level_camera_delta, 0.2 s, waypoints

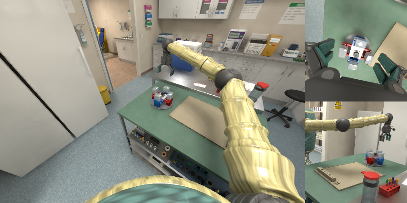R 113 387 853, 1 100 -1, 83 -1 -56, 112. Base. Head -12 40. Camera 651, 0 64 77, 100 0 0

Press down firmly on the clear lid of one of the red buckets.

R502503502500500500500 E501500
